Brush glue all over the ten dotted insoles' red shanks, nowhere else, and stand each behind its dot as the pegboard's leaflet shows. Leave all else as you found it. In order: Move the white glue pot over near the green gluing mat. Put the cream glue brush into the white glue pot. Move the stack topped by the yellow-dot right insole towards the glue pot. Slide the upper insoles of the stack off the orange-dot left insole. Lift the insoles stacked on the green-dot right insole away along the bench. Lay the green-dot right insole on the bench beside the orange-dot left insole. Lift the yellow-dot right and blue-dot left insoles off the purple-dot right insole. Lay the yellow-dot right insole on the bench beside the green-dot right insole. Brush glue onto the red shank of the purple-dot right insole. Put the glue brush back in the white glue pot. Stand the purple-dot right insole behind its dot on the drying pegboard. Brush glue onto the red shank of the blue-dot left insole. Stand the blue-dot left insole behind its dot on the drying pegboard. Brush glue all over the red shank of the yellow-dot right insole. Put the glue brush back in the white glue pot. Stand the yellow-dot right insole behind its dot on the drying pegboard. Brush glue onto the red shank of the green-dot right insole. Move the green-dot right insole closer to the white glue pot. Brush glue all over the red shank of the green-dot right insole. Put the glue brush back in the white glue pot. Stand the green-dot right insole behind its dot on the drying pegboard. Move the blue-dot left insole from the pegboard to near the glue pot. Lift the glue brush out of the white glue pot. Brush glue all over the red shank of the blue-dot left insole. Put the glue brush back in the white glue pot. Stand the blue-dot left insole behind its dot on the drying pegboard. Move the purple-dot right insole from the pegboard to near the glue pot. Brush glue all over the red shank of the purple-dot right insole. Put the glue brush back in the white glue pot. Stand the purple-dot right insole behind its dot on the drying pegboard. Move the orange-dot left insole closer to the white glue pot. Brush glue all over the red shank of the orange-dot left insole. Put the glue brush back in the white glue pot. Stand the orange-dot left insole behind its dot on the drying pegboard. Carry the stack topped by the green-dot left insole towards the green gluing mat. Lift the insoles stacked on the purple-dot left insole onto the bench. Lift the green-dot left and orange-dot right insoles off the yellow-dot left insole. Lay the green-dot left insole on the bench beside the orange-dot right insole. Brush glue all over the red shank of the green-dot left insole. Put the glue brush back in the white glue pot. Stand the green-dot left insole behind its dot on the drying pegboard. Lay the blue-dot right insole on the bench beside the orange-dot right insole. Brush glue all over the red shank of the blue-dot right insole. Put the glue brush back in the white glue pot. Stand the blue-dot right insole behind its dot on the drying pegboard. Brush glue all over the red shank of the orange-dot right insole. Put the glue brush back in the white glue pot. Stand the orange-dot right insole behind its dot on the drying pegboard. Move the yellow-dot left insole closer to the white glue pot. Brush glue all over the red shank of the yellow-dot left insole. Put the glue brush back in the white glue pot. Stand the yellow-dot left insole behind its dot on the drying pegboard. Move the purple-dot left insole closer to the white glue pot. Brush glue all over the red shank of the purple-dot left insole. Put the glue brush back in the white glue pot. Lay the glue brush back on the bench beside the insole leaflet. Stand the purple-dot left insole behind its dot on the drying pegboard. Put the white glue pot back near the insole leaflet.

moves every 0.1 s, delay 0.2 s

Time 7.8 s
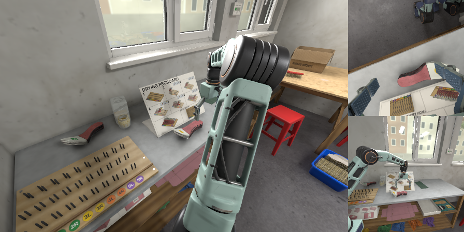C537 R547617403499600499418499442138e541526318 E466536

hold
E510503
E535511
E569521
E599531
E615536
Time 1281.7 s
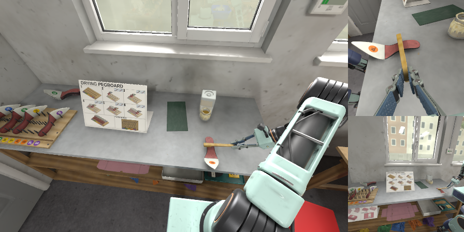C549 R591684352426567509505492600013e601565317 E506549

R532500497
R528500498
R505499499
R480497502
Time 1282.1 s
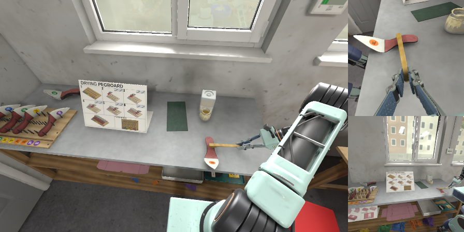C549 R600684351427568509505492600013e604569315 E506549

R466498503
R468500503
R482502502500500500500
R498502500500500499500
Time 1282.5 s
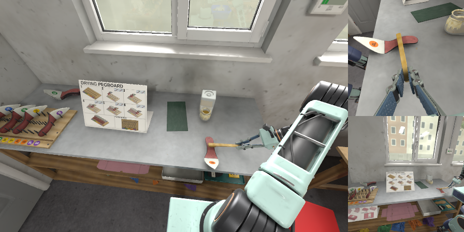C549 R596684351427568509505492600013e602566316 E506549

R514501498
R527500498
R533500498
R528500498
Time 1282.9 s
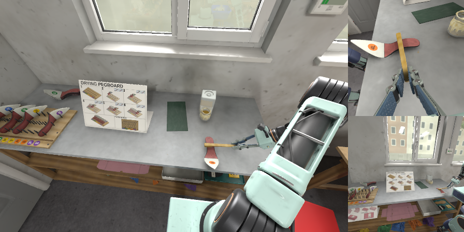C549 R593684351428569509505492600013e601564316 E506549

R504498499
R479496501500500499500
R466498503e483481508
R468501503e484487509
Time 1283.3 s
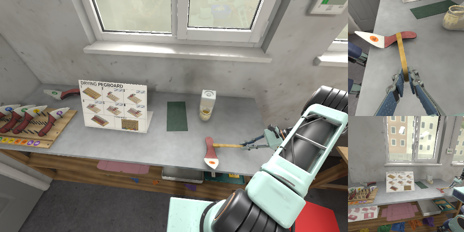C549 R603684351428568509505492600013e605569315 E506549

R482502501
R498502500500500500500
R515501499
R526500498
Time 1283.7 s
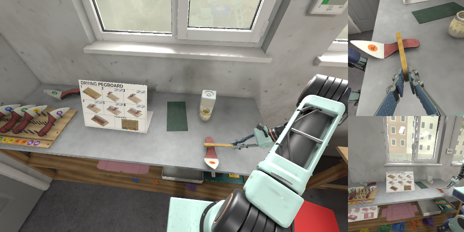C549 R591684351429569509505492600013e599563317 E506549

R532500499500500499500
R529500498502501499500
R507500486510501499500
R484499473517500498500
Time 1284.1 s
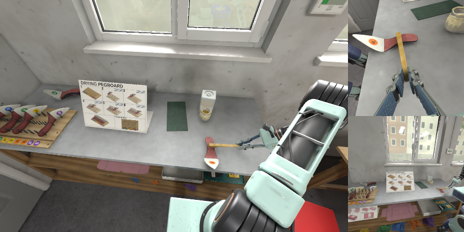C549 R600684351429570509505492600013e603567316 E506549

R483498479513500498500
hold
R500500501500499501500
hold
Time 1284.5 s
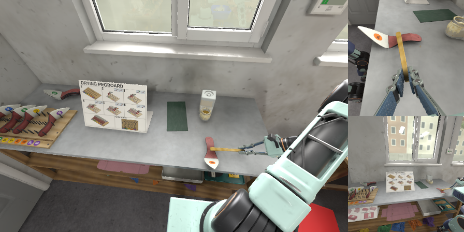C549 R599684344431569523506474596013e607560308 E506549

R498501497499500500500
R489505489495500500500
R479508483492500500500
R475506488494499500500
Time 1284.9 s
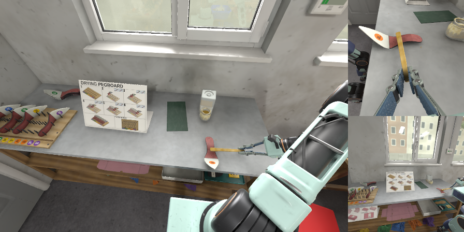C549 R599684343430568521505475597013e607560308 E506549

R476503496
R487502500
R500502500500500499500
R511501500
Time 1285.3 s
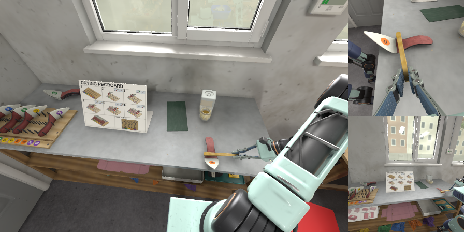C549 R590687338430570516504482598013e604558310 E506549

R519500499
R522500498500500499500
R520500498
R503498500
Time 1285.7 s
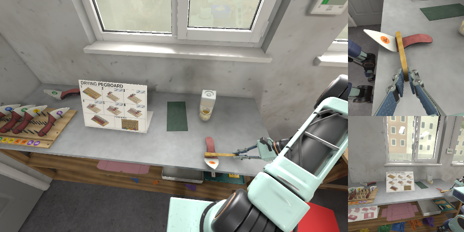C549 R592687338431571515504482598013e605559310 E506549

R486497501
R476498502
R477500502
R488502501
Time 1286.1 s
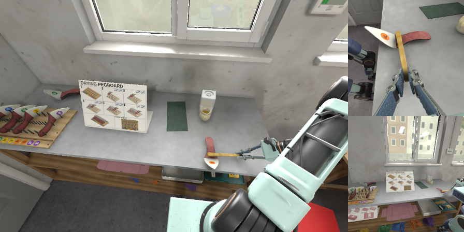C549 R594687338432571516504482598013e605559310 E506549

R500502500500500500500
R510501499
R518500499500501499500
R523500499
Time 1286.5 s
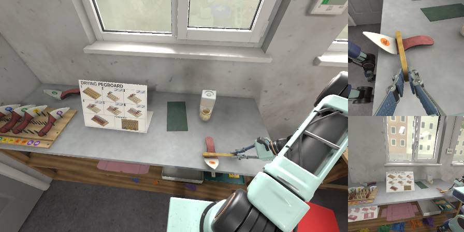C549 R589687338432571516504482598013e603557310 E506549

R520500498
R503498499
R485497501
R476498502
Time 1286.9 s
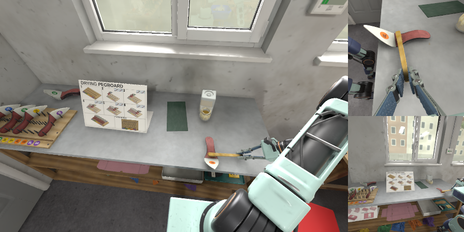C549 R597687338432572516504482598013e606559309 E506549

R477500502
R487502501
R499502500500500499500
R511501500
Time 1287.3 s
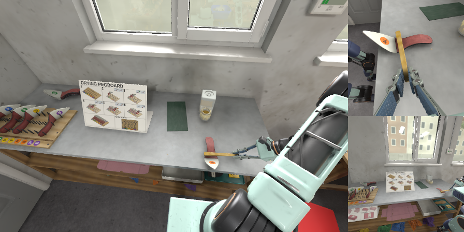C549 R590686338433572516505482598013e603556310 E506549

R519500499
R523500498
R520500498500500499500e503506501
R503499500
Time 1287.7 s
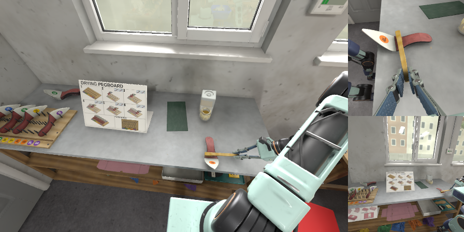C549 R592687338434573516504482598013e604557310 E506549

R485497502
R477498502
R477500501
R487502501
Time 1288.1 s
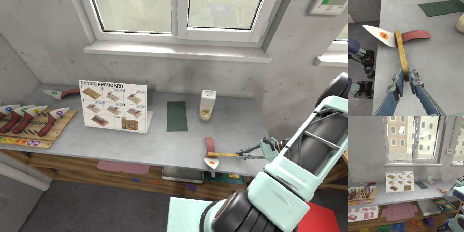C549 R594686338434573516504482598013e603557310 E506549

R499502500
R510501499
R518500498500500499500
R523500499
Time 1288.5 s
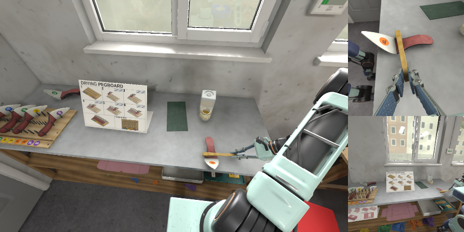C549 R588687338434574516504482598013e602555311 E506549

R521500499
R503499499
R485497501
R476498502
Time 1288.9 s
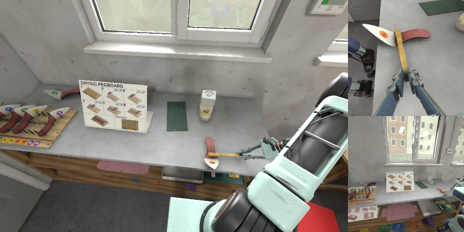C549 R597687338435574516504482598013e604558310 E506549

R477500502
R487502501
R499502500499500499500
R511501499
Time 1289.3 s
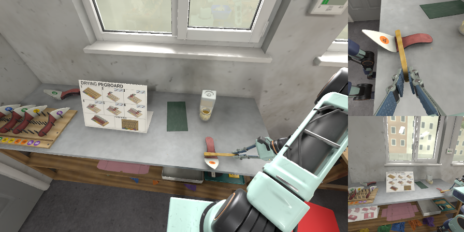C549 R589686338435574516504482598013e601554310 E506549

R519500499
R522500498
R520500498
R503498500501501499500
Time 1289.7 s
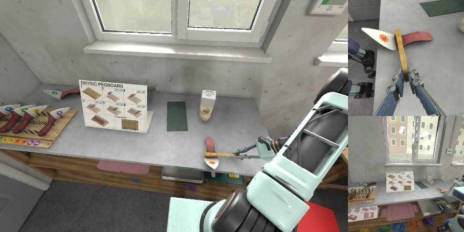C549 R592687338436575516504483598013e602555310 E506549

R485497501
R476498502
R477501502
R487502501
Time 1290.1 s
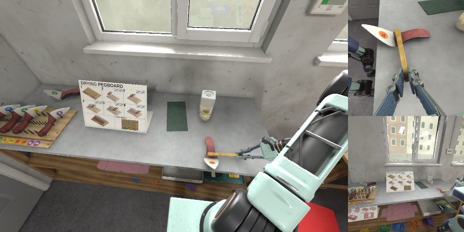C549 R595686338436575517505482598013e602555309 E506549

R499502500
R511501499
R519500499499500499500
R523500498
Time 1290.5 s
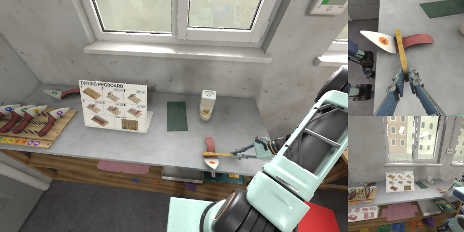C549 R588687338437576517504482598013e601553310 E506549

R520500499500500499500
R503498500
R485497501
R476498502
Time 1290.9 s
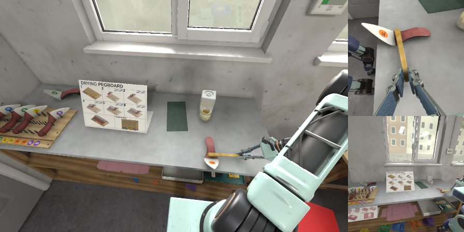C549 R597687338437576516504483598013e603556310 E506549

R477500501
R487502501500500500500
R499503500
R510501499500500500500
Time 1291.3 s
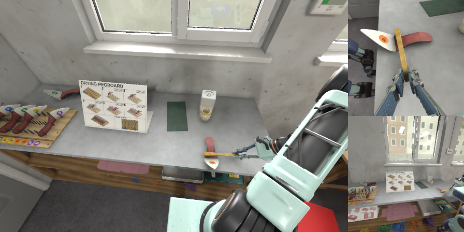C549 R589686338438577516504482598013e600552310 E506549

R519500498
R521500499500500499500
R519500499
R511500499
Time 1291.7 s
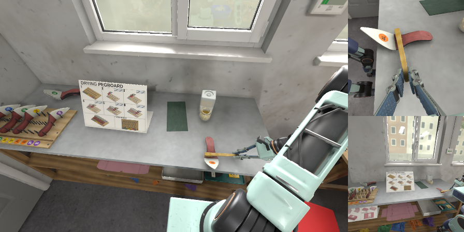C549 R592687338438577516504482598013e601553310 E506549

hold
hold
R510500500500500501500
R518500500
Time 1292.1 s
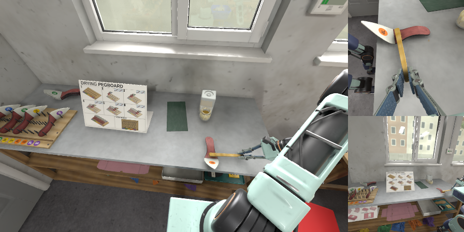C549 R597687338439577516504482598013e603555309 E506549

R505501500500500502500
R488501501
R488502501500500499500
R499502500
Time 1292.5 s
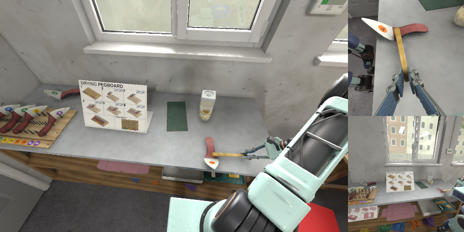C549 R602687338438576516504482598013e604557309 E506549

R510501499
R518500499
R520500498500501499500
R518500498
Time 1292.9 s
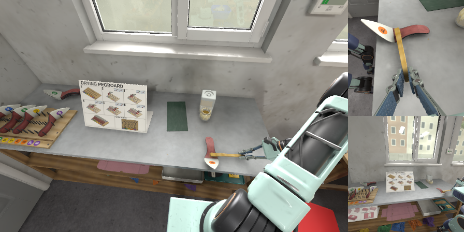C549 R599688338438577516504482598013e604557309 E506549

R503498500e497499502
R487497502
R478498502
R479500501
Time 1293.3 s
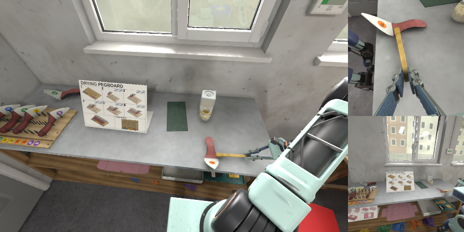C549 R607687338439577517505482598013e605559309 E506549

R488502501
R499502501
R510502499500500500500
R517501498500500499500
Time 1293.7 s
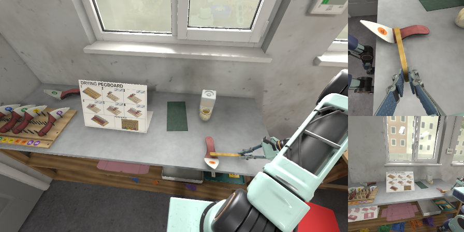C549 R598687338439577517505482598013e602555310 E506549

R520500498
R518499499500500499500
R504498500
R487497501
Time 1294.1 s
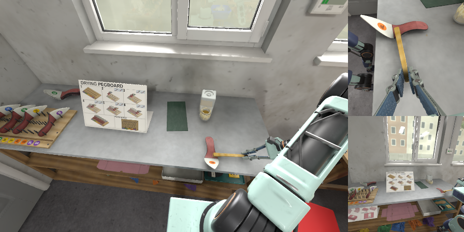C549 R603687338439578517504482598013e604557309 E506549

R478498502
R478500501
R488502501500500500500
R499502500
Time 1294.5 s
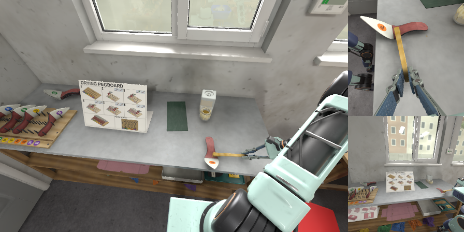C549 R601686338440578517504482598013e603555309 E506549

R510501499500500500500
R517501499500500499500
R520500499
R519500499
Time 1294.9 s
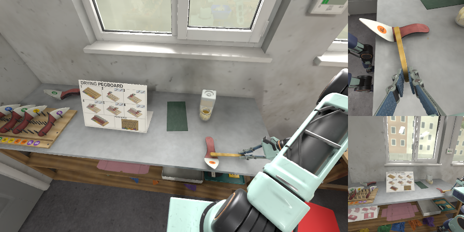C549 R600687338440578517504482598013e603555309 E506549

R504498500
R487497500500501499500
R478498501
R478500502
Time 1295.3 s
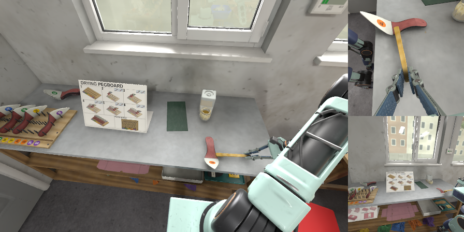C549 R606687338440579517504482598013e604557309 E506549

R488502502
R500502500
R510501499500500500500
R517500499500500499500
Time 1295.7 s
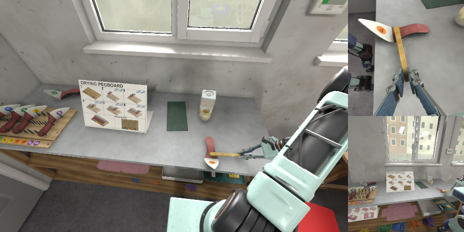C549 R598687338442579517505482598013e601553309 E506549

R520500498
R518500498
R503498500
R487497501
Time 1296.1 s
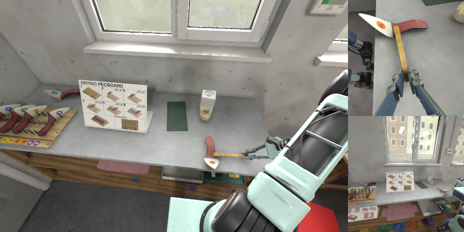C549 R604687338442580517504482598013e603555309 E506549

R478498502500500499500
R479500502
R488502501
R500502500500500500500
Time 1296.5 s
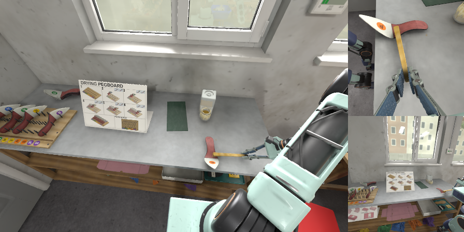C549 R601686338443580517505482598013e602553309 E506549

R510502499
R517501498500500499500
R520500498
R518499499
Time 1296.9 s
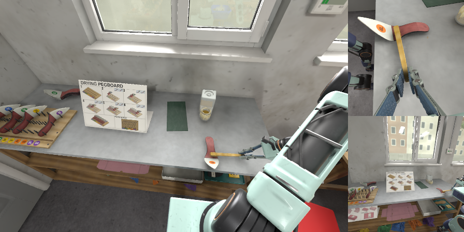C549 R600687338443580517504482598013e602553309 E506549

R503498500
R487497501
R478498502500500499500
R479500502
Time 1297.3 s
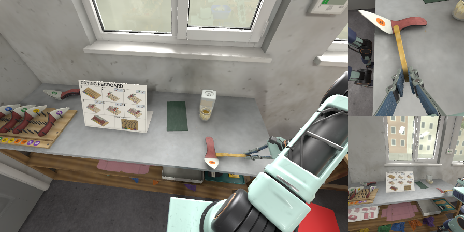C549 R606687338443581517504482598013e603555308 E506549

R488502501
R499502500500500500500
R510501499
R517501499
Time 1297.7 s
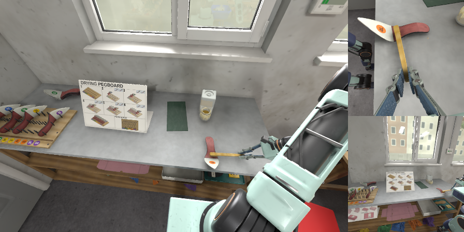C549 R598686338444581517504482598013e601551309 E506549

R521500498500501499500e504507501
R519500499e502504501
R503498500
R487497501
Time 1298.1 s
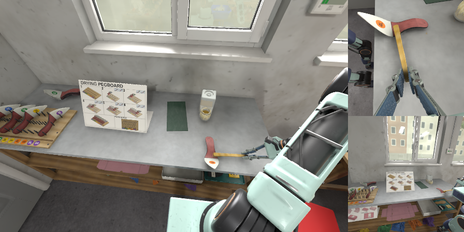C549 R604687338445581517505482598013e602554309 E506549

R477498502
R478500501
R488502500
R500502500499500500500
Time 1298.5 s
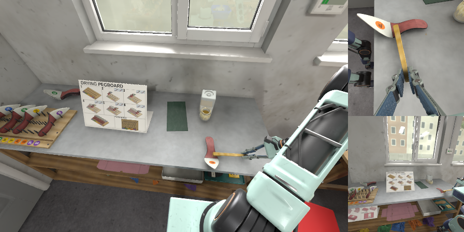C549 R601686338445582518505482598013e600551309 E506549

R510501500
R517501499500500499500
R520501497
R518500498501500499500
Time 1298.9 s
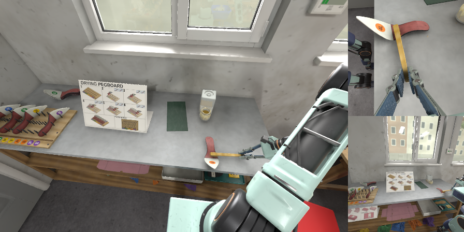C549 R600687338445582517505483598013e600551310 E506549

R506493510505500499500
R493486523506500499500
R487486532496500499500
R486491534486500501500
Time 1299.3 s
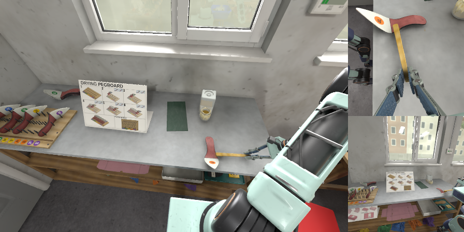C549 R606686339446582520504479598013e602553308 E506549

R491497523488500501500
hold
hold
hold
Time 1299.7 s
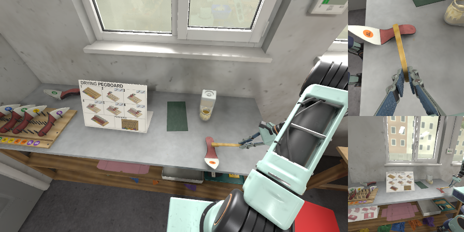C549 R601682351447584509504491600013e593553316 E506549

R495501516486500501500
R491503531473500501500
R491506527477499500500
R496506513490500499500
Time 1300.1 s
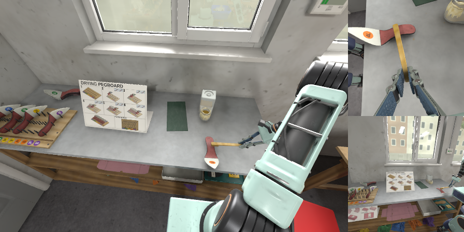C549 R600682355446584504505498600013e591556321 E506549

R501504509497501499500
R501504516
R501505520498500499500
R501504519498500499500
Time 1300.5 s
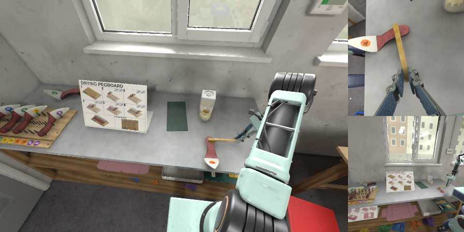C549 R598684363447583485505520598013e586568329 E506549

R502504519
R502504519501500500500
R500499504503500500500
R498491485503500499500
